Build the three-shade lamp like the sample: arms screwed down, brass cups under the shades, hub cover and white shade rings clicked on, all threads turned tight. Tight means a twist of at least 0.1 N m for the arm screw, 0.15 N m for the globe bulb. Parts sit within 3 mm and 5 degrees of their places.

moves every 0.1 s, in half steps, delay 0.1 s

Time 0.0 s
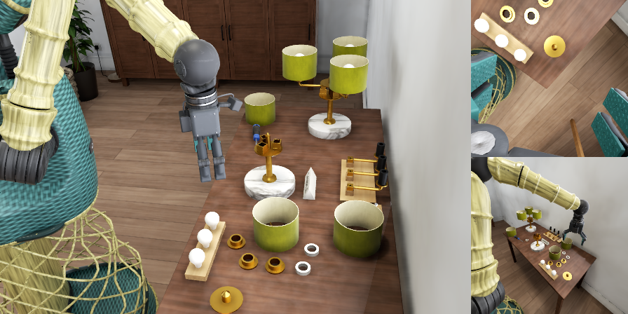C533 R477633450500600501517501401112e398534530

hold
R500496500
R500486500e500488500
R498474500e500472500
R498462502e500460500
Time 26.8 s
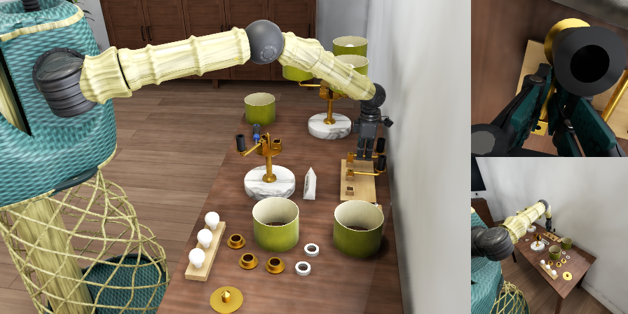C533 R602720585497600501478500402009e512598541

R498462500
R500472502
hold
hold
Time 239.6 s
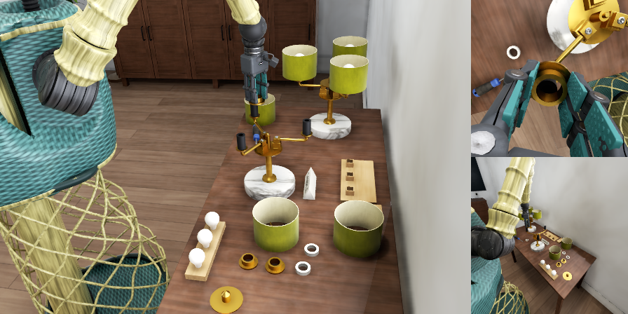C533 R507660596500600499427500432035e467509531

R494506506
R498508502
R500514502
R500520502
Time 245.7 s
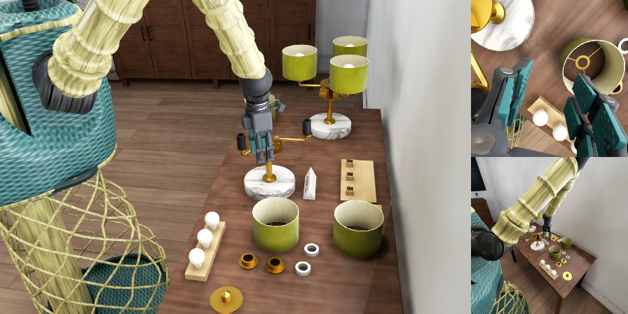C533 R509676522503600502525501403049e467523460

R504550404498460500500e488548424
R504552402498460502500e486548428
R506552402496460502500e488542442
R506552404496460500500e498518480
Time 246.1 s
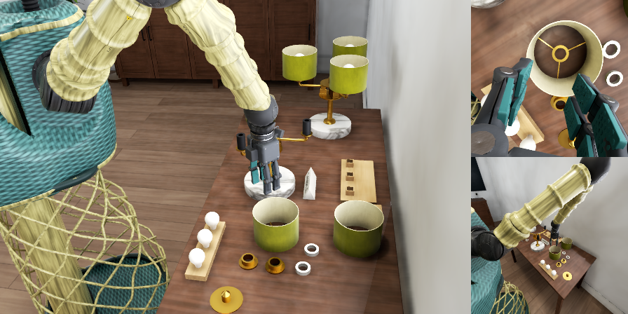C533 R510688501502600503554501416049e464535441

R506554406496460500500e512500512
R506554410496462500500e520502518
R504562424498468500500e530520514
R504568440498476500500e532538500
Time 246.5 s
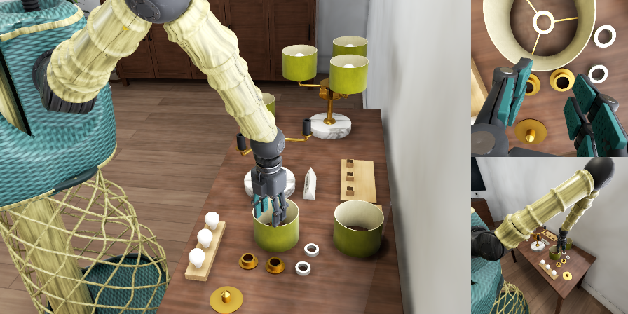C533 R511700481500600501576501436049e466539439

R502562458498486500500e528540496
R502544478498492498500e520530498
R500518494e512514504
R498502502e506502504
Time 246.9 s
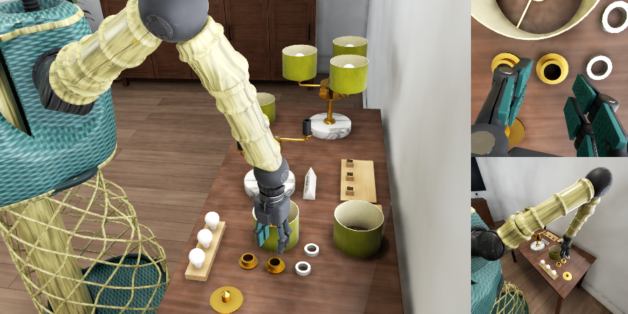C533 R512713471500600501584501446050e471547437

Re502500502
hold
hold
hold
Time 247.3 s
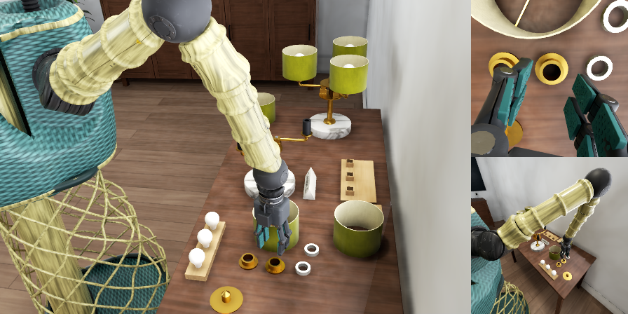C533 R512713471500600500584500446050e472547438

R500512498
R502526498
R502544498500500502500
R502556498
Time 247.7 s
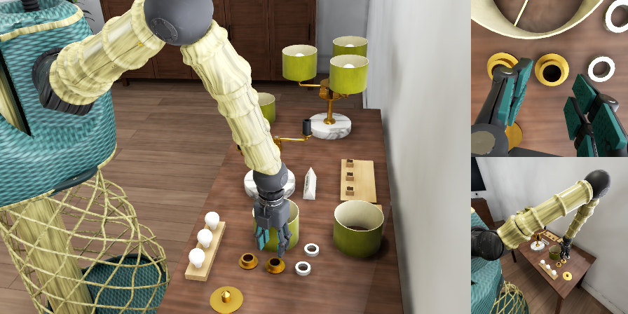C533 R512716470500600500584500446050e473549438

R500558498e534546508
R502550498e528540508
R500534500e520528506
R500518502e512516504
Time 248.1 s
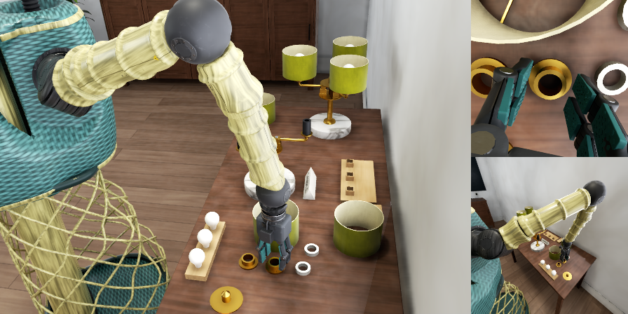C533 R512728470499600500584501446050e480559440

R500506502e506506504
Re502502502
hold
hold
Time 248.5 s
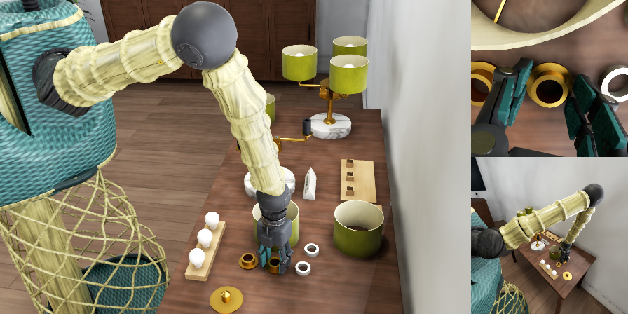C533 R512731470500600500584500446050e482561440

hold
hold
R498498502
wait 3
R500500500500500500476
hold
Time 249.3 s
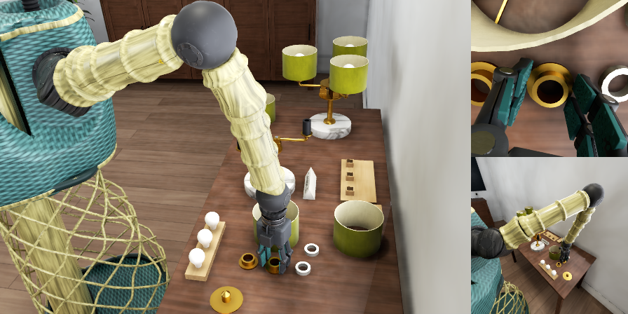C533 R512731470500600500584500446049e482561440

hold
R498498502
R498494502
R498486500
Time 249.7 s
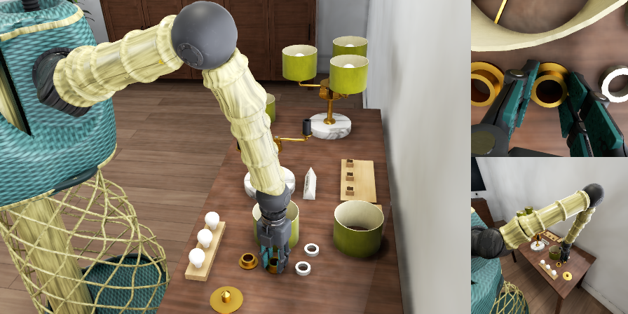C533 R512731470500600500584500446035e482561440

R500474500
R500460500e478472492
R500456502e474470490
R498464502e480476492
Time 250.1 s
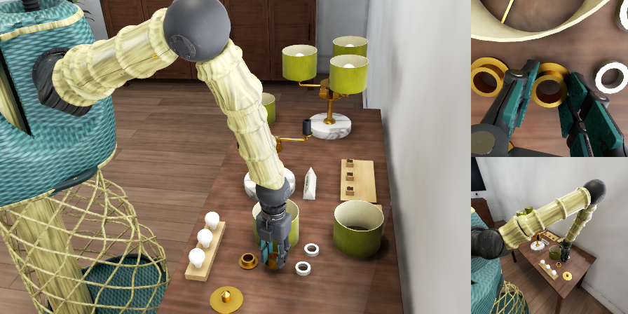C533 R512725470500600501584500446035e479556440

R498478500e488484496
Re496494500
hold
R500498502
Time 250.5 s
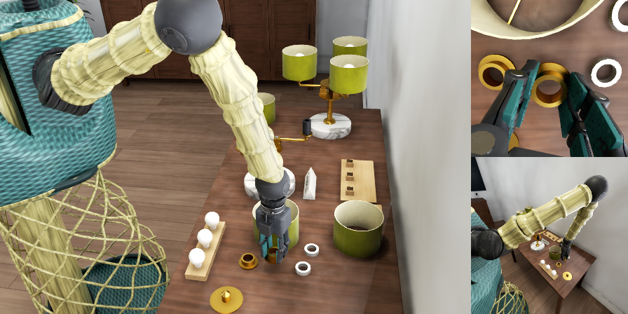C533 R512721470500600500584501446035e476553439

hold
hold
R500482504e490490496
R504462508e480474496
R506434516e468456496
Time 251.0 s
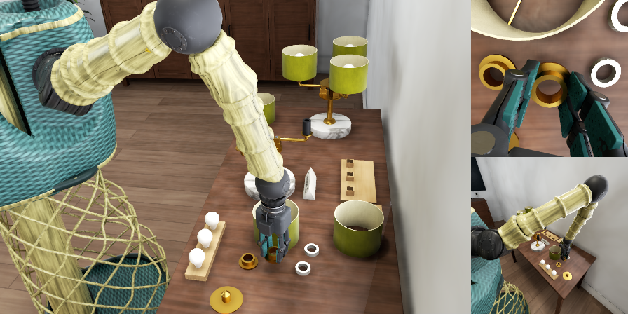C533 R512720470500600500584501446035e475552438

R506414526e458446496
R514410542e462448504
R520418556498500500500e476458512
R528432572
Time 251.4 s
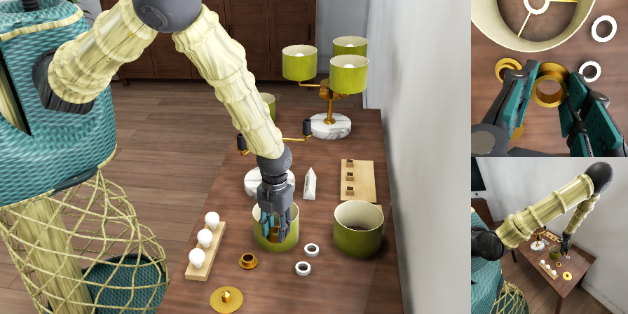C533 R514703476500600500584500446035e468541439

R534442582
R536448590
R536446592e514486536
R534446590e514488534
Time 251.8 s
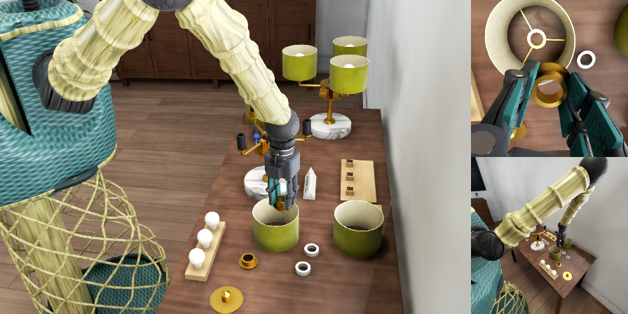C533 R521690493500600499584500446035e469534446

R536446588e516486540
R536448590e518486544
R536448592e518486546
R536448590e518486548
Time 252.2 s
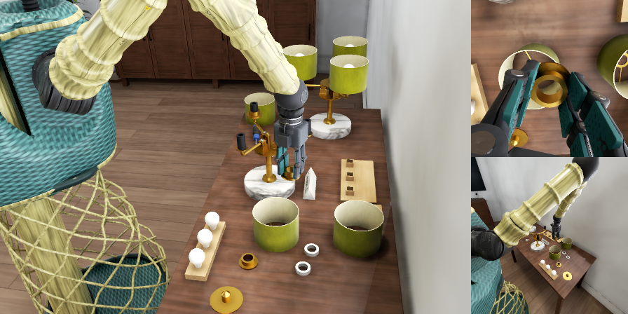C533 R529678512500600499584500446035e473531456

R536446588e516488550
R536448590e516490552
R536448590500500498500e516490554
R536448590e518490556
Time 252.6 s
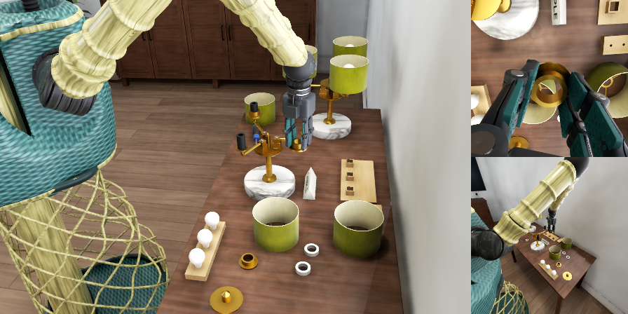C533 R537667532500600500584500446035e476528467

R536452590
R536462592
R536478592
R534496588
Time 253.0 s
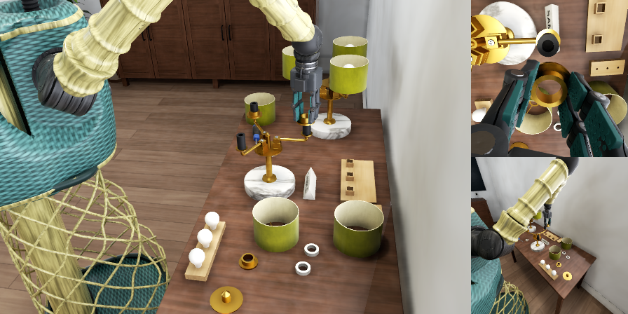C533 R545657551500600499584500446035e481526481

R532510578e532522562
R522514552
R512512526
hold
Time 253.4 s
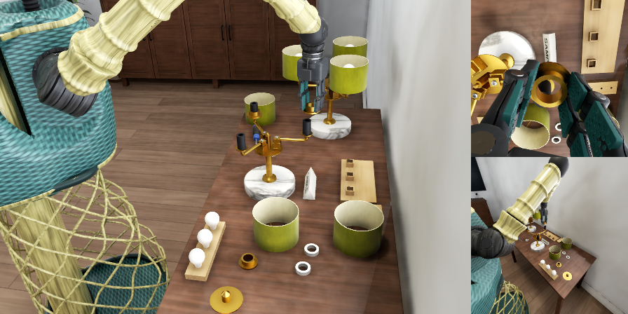C533 R551658568500600499584500446035e487530495

R498500502
R498500500
hold
hold
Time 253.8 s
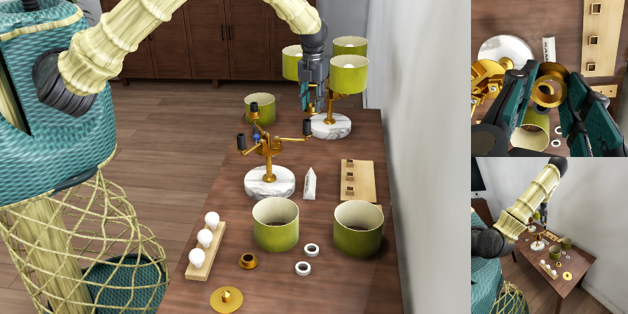C533 R552659569500600500584500446035e488530496

hold
hold
R500498498
hold
hold
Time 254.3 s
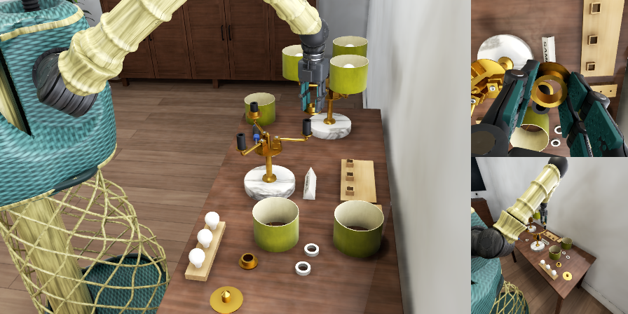C533 R552659568500600500584500446035e488531496

hold
hold
R492500490
R482502478
R474504466
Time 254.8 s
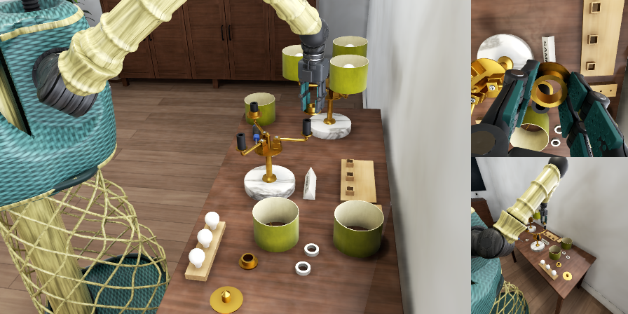C533 R551659568500600500584500446035e487530495

R472506460
R480506470
R490506486
R496506494
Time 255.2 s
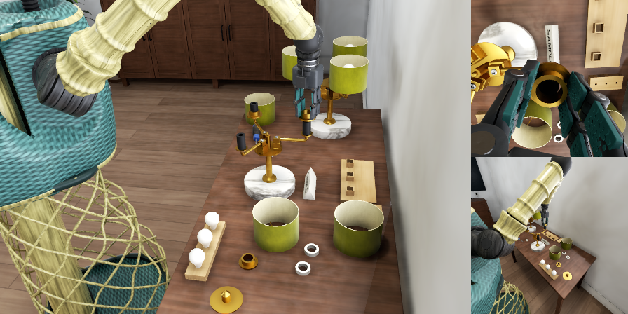C533 R546660560501600500584500446035e484528489

R498508498e504506496
R498514500e508510500
R498522500e510512504
R500516502
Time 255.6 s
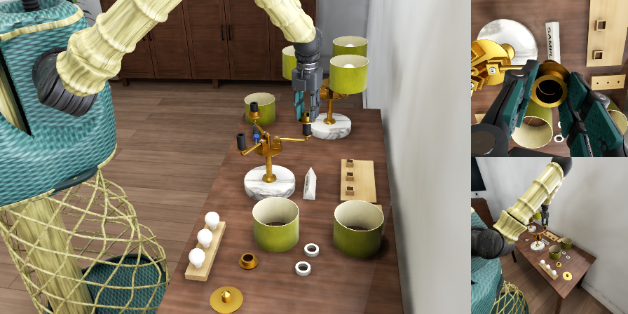C533 R546663559500600500584500446035e485529489

hold
hold
R500494500
R500482500
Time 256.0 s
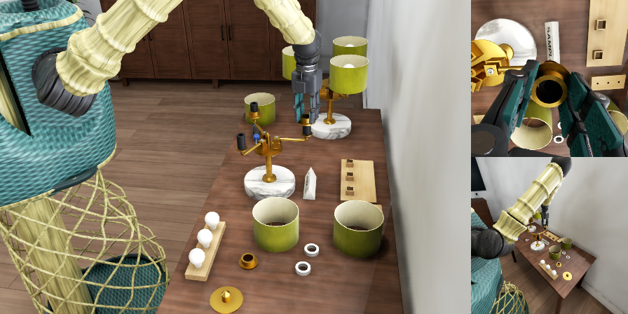C533 R546664559501600499584499446035e486530490

R500482502
hold
hold
hold
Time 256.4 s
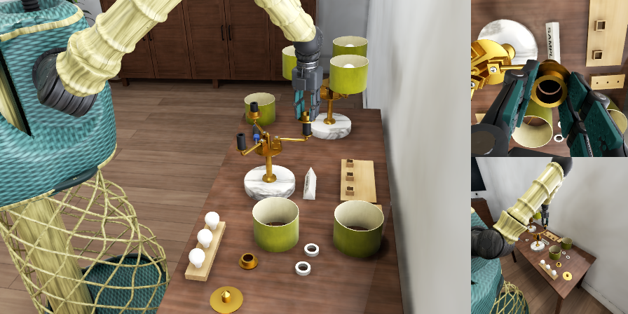C533 R546661560500600500584500446035e485529488

hold
hold
R498498500
R500502498
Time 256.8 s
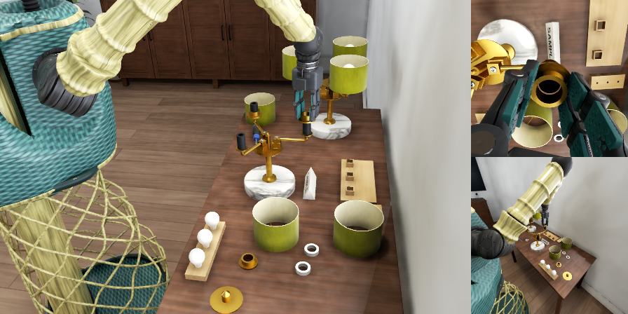C533 R546662559500600500584500446035e485529489

R500512498
R500520500
R500514502
R498504502
